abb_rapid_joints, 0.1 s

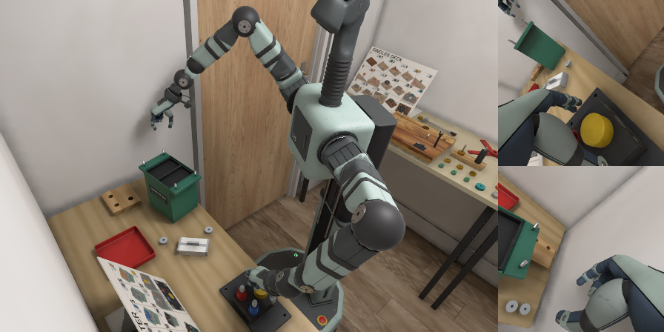R joints 146 8 -15 106 -14 -4 -15, 555 -292 261, -1 0 -100, 100 8 -1, 27, tips 13 12 104, 13 66 105, 5 37 62, -8 34 55. L joints 144 60 -24 122 -9 -15 -119, 317 318 73, 0 -1 -100, -43 90 -1, 81, tips 13 11 103, 20 -90 104, 5 -90 105, -8 -33 59. Torso joints 828. Base. Camera 522 793 974, -21 -73 -65, -97 23 6
T_ROB_R: MoveAbsJ [145.9,8.0,-15.4,105.8,-14.4,-4.1,-15.3], vmax, fine, tool0;
T_ROB_R: g_MoveTo 27.3;
T_ROB_R: Set_thumb [12.6,11.6,104.1];
T_ROB_R: Set_index [12.7,66.3,105.3];
T_ROB_R: Set_middle [5.4,36.7,62.1];
T_ROB_R: Set_ring [-8.5,33.8,55.3];
T_ROB_L: MoveAbsJ [143.5,59.7,-24.0,121.6,-8.8,-14.6,-119.4], vmax, fine, tool0;
T_ROB_L: g_MoveTo 80.6;
T_ROB_L: Set_thumb [12.5,10.8,102.9];
T_ROB_L: Set_index [20.1,-89.6,104.1];
T_ROB_L: Set_middle [4.8,-89.7,105.1];
T_ROB_L: Set_ring [-8.3,-33.2,59.3];
Set_torso [828.4];
Set_base [0.0,0.0,0.0];

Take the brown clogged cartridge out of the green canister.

T_ROB_R: g_MoveTo 27.2;
T_ROB_R: Set_thumb [12.7,11.0,104.1];
T_ROB_R: Set_index [12.7,66.4,105.3];
T_ROB_R: Set_middle [5.4,36.2,62.4];
T_ROB_R: Set_ring [-8.5,33.4,55.7];
T_ROB_L: MoveAbsJ [143.8,59.0,-23.3,122.5,-8.5,-13.9,-118.5], vmax, fine, tool0;
T_ROB_L: g_MoveTo 77.6;
T_ROB_L: Set_thumb [12.5,0.8,103.9];
T_ROB_L: Set_index [20.1,-85.6,105.1];
T_ROB_L: Set_middle [4.9,-84.7,105.1];
T_ROB_L: Set_ring [-8.7,-32.7,56.2];
Set_base [-0.1,0.0,0.0];
